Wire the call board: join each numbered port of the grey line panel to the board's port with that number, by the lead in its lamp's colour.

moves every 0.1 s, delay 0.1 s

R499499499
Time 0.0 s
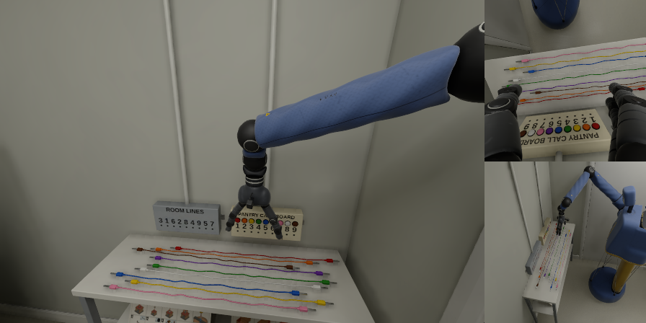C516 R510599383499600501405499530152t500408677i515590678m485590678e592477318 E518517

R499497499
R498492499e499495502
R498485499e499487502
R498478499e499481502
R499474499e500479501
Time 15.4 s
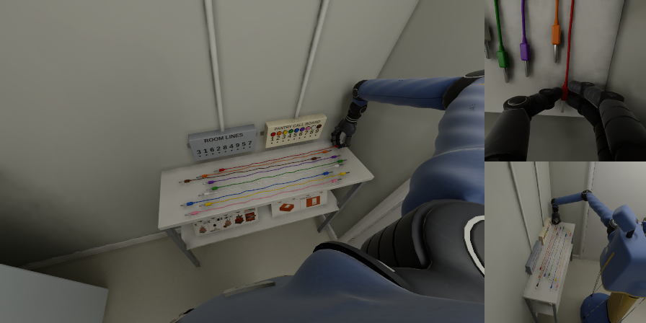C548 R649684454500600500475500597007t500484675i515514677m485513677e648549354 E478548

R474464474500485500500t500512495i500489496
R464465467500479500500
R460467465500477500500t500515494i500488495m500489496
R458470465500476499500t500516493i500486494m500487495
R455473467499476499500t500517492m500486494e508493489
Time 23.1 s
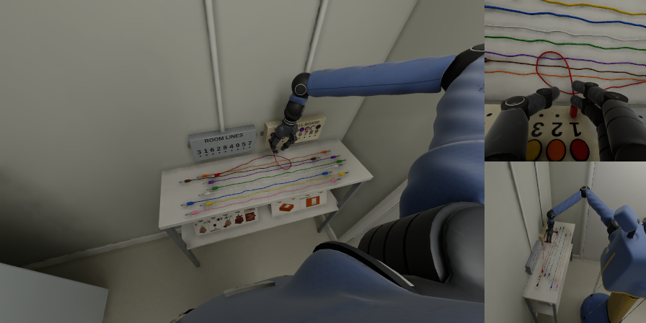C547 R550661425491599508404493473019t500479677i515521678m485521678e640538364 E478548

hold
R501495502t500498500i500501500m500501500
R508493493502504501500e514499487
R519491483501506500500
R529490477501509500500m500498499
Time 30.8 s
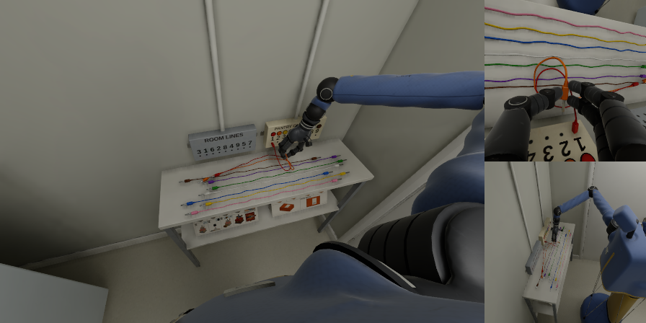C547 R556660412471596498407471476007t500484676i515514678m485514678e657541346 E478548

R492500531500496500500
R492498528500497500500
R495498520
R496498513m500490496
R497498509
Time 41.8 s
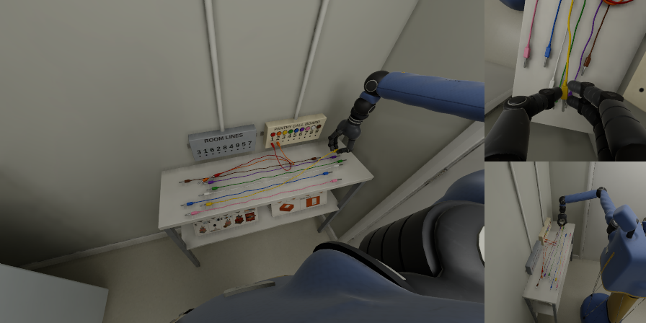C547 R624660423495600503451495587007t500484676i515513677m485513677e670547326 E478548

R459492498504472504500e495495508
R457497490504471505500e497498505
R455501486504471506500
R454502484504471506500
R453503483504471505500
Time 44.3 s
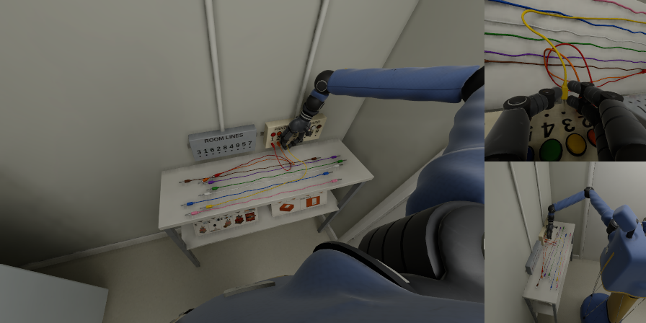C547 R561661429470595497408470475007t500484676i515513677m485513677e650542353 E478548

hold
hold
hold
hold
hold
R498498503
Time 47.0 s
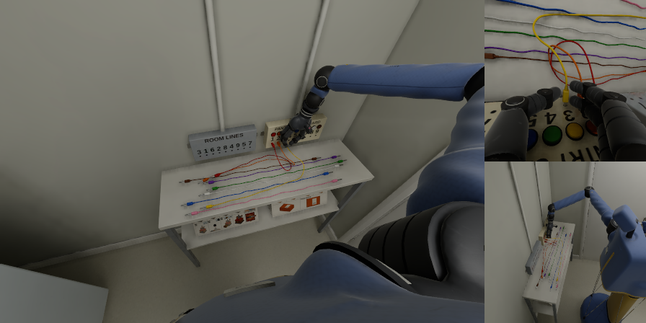C547 R563657429477597502406478475015t500481675i515517677m485519677e651541352 E478548

R510506478507502488500t500498501
R508513490
R504513501
R499506507e493499507
R497501509
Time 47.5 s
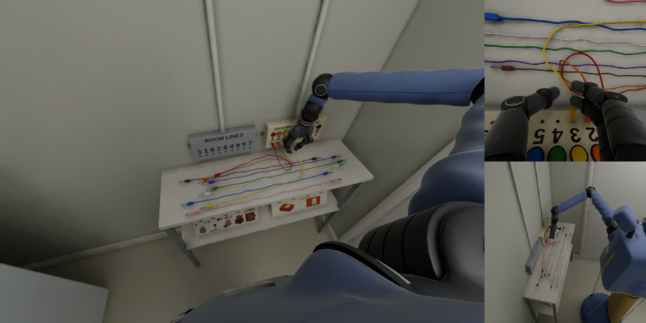C547 R567661424490599510403492476018t500479676i515519678m485520678e654542350 E478548

R497498510
R497497512m500501500
R496497515m500499500
R494497518m500499500
R494498518
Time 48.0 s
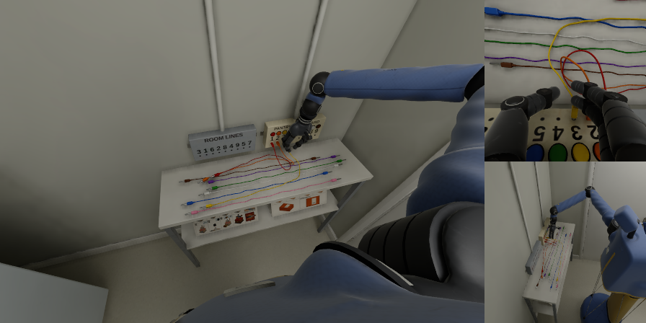C547 R566661428490599509404492474019t500479676i515519678m485522678e651541354 E478548

R496498514
Rm500499501
hold
Rm500498501
R495498513
R498497509t500498500i500502500m500499501
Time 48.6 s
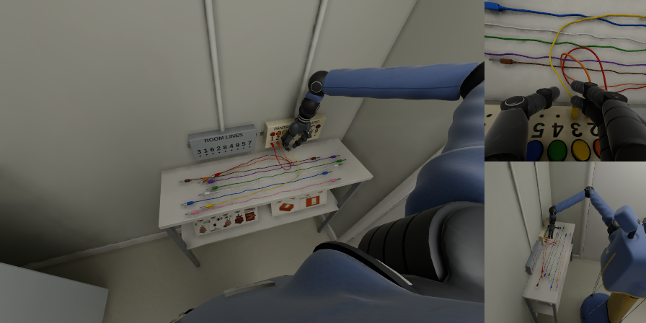C547 R566661429490599508404492473019t500479676i515519678m485521678e649541356 E478548

R503496500
R511494490502505500500
R521492479501506500500
R532493477500511500500m500495499
R541496485498519500500m500498499e521503474
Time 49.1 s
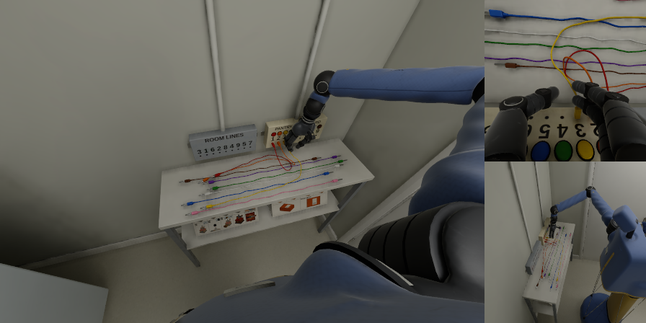C547 R571659424490599510403493477022t500477676i515521678m485523679e656541347 E478548

R545499495497526500500m500500499e515501480
R546502502497528500500
R547503504497528499500
R548503503497528499500
R548502502497528499500
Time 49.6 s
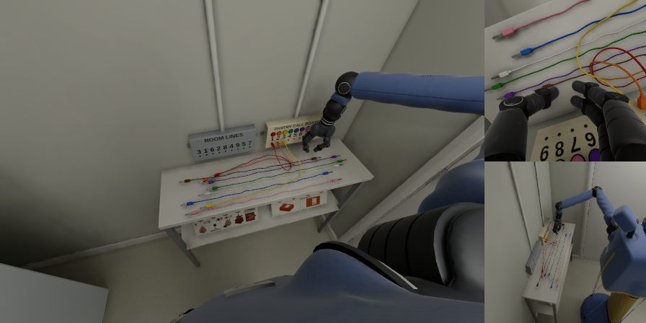C547 R595660422494599509402492520021t500477676i515521678m485521678e665543335 E478548

R548501502498528499500
R547503502498528499500
R546506503497528499500
R545510503497528499500
R543514503497527499500
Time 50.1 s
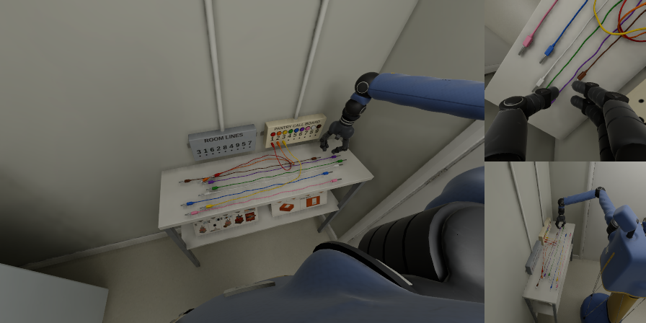C547 R620663423498600505425495566021t500477676i515521678m485521678e669546328 E478548

R541518502498527499500
R538521502498527499500e498501504
R533521501498523499500e495500508
R525516501499518499500
R515510500500511499500
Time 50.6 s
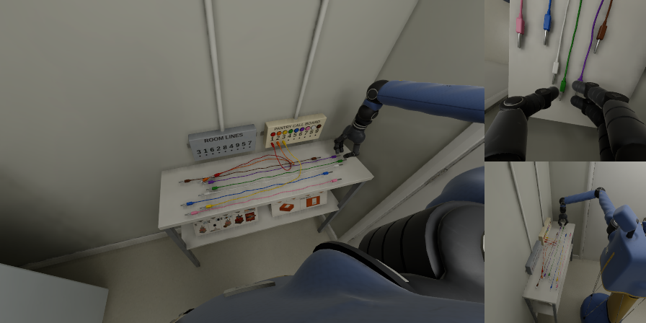C547 R641674425499600500464499593022t500477676i515521678m485521678e669547328 E478548

R506503499500505500500
hold
hold
hold
R495504497500500499500t500501500i500498500m500499500
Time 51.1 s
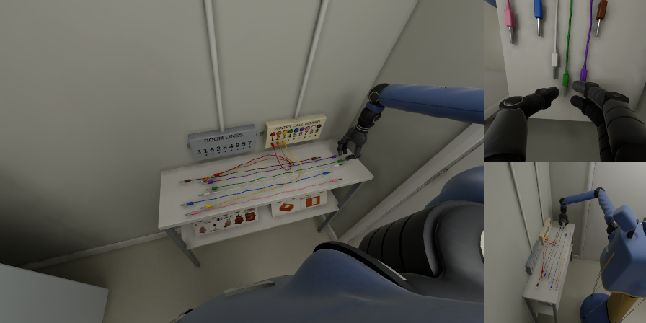C547 R645677425499600500474500597022t500477676i515521678m485521678e669547329 E478548

R491511496t500508497i500493498m500494498
R490514496501500499500t500502499i500498499m500498499
R493514497t500508497i500493498m500493498
R497513497t500500501i500499500m500500501
R499511498t500505499i500495499m500496499
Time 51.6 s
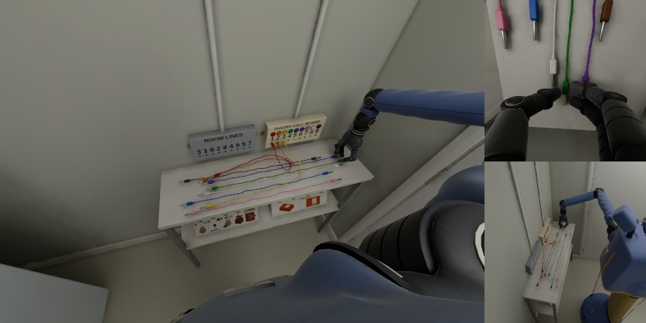C547 R642682424501600500474500597012t500482675i515517677m485517677e668548331 E478548

R499507499t500495503i500504502m500504502
R499504499i500505502
Rt500495502i500505501
Rt500495502i500505502m500503501
hold
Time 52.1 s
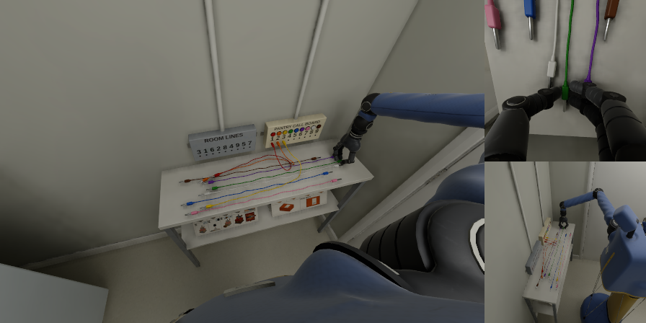C547 R642686425501600500474500597013t500482676i515517677m485517678e667549332 E478548

Rt500495502i500505502m500503501
R500502498t500494502m500503501
Rt500501501i500499501m500498501
Rt500503501i500496501m500496501
Rt500504500
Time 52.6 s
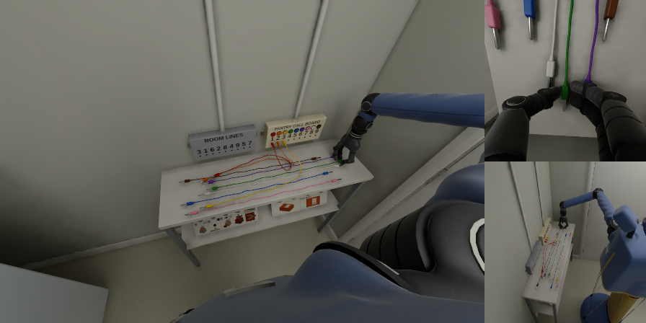C547 R642686425500600500474500597014t500481676i515517678m485518678e667549332 E478548

Rt500505500i500494500m500494500
Rt500501499i500499499m500498499
Rt500508496i500494497m500494497
Rt500515493i500488495m500488495
Rt500521491i500484494m500484494
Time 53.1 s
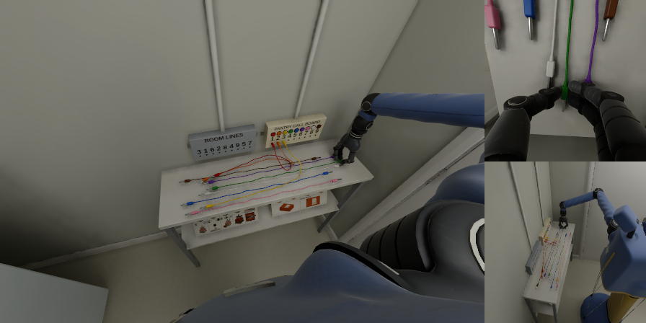C547 R642686425500600500474500597008t500483676i515514678m485514678e667549332 E478548

R500500498m500485494
R501492496t500519492
R501482495
R500475495t500516493i500486494m500487495
R499474495t500513495i500489496m500490496
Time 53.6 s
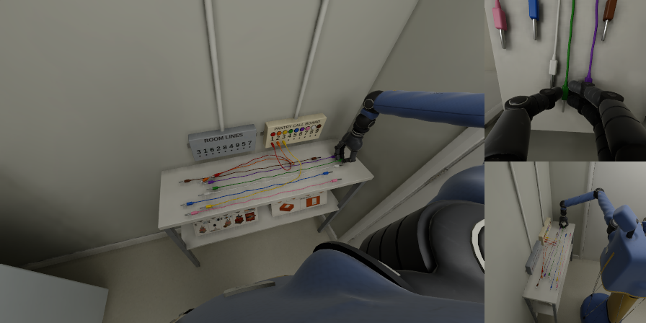C547 R642682423501600501474500597007t500485676i515514678m485514678e668549330 E478548

R499483496t500514494i500488495m500489496
R499493498t500513495i500489496m500490496
hold
hold
hold
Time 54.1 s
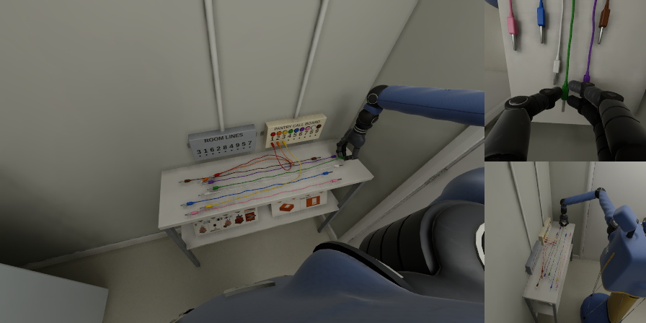C547 R643677423501600501474500597007t500484676i515514678m485514678e670548327 E478548

hold
hold
R499498497
R499498498
hold
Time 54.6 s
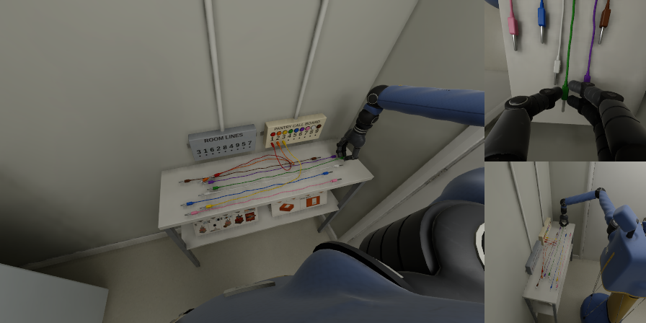C547 R642677423501600500474500597007t500484676i515514678m485514678e670548327 E478548

hold
hold
R491487499501493501500
R482476499502484503500
R472466500503477504500t500514494i500488495m500489496
R466463500504473505500t500516493i500486494m500488495
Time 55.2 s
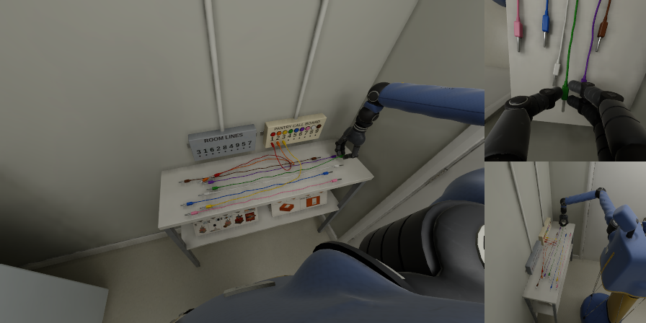C547 R639672423499600502464498593007t500484676i515514678m485514678e671548325 E478548

R461465499504470505500t500518492i500485494m500486495
R459472497503470505500t500519491i500484493m500485494
R456481494503470505500
R453488492504470506500
R450495489504470506500e496497508
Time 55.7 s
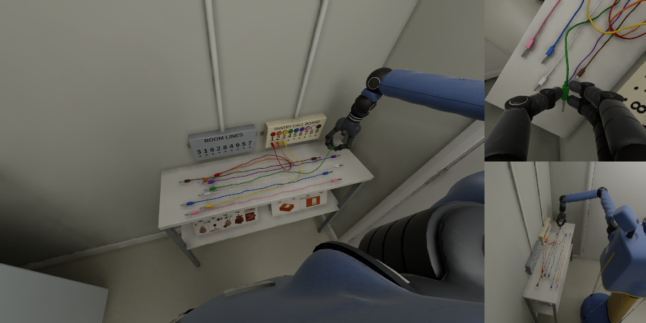C547 R619657423489599506423488562007t500485676i515514678m485514678e672546324 E478548

R447500488503470506500e493496512
R445503488503470506500e491497515
R446504488504470506500e491498516
R448504489504471505500
R450505489504472505500
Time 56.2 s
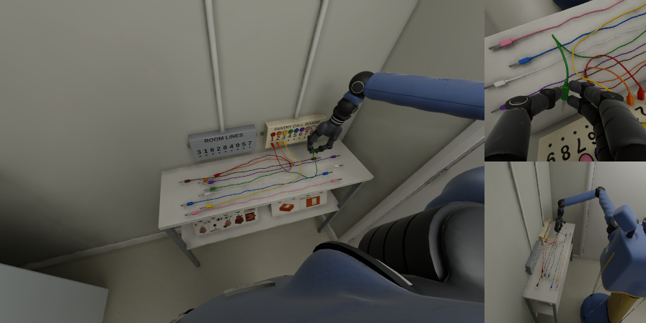C547 R591658417477597503403477511007t500485676i515514678m485514678e669545329 E478548

R460505491503478505500
R473503494502485504500
R487501496501493502500
R496499498500498501500t500513494i500488495m500489496
Rt500512495m500490496
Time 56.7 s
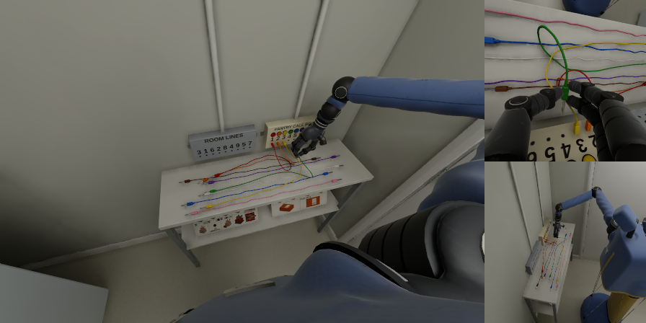C547 R573661414471596498407472477007t500485676i515514678m485514678e664545337 E478548

hold
Rt500513495
hold
R499499499
hold
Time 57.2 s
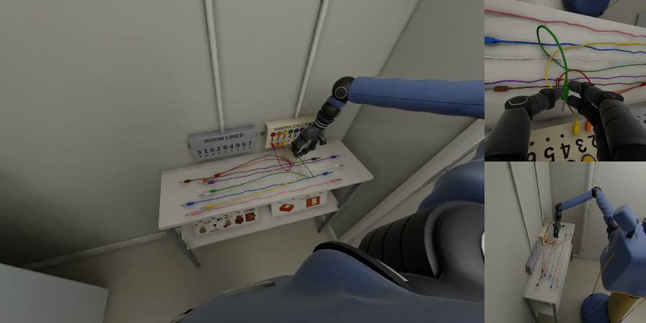C547 R573661414471596498407471477007t500484676i515514678m485514678e664545337 E478548

hold
hold
R497498508500499500500
R495498518500497500500e487494518
R492498527500496500500
R491498531501496500500
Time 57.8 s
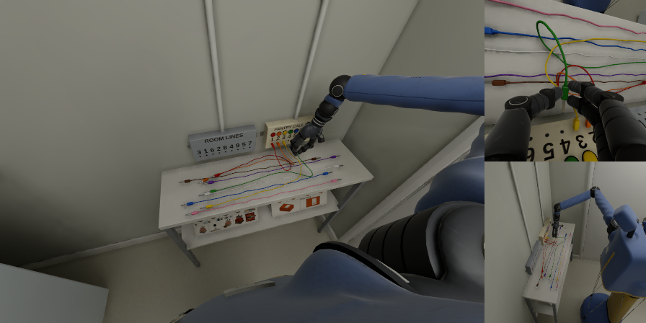C547 R572661419470595497408471474007t500484676i515514678m485514678e661544341 E478548

R492498526
R494498519
R496497513
R496497509
R497497507
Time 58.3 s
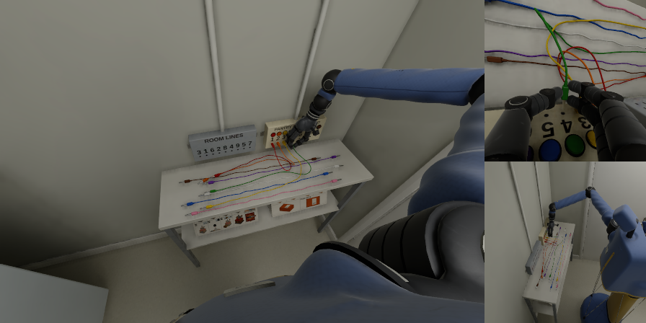C547 R569661431470595496409471472007t500484676i515514678m485514678e653543350 E478548

R497498504
hold
R499498500
hold
hold
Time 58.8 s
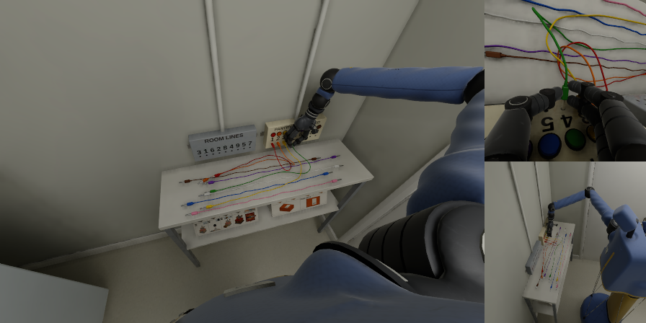C547 R569661433471596497409471472007t500484676i515514678m485514678e652543351 E478548

R498498502
R497497505
R497496507
R497496507t500514494e491495508
R498497505t500516493i500486495m500488495e493497506
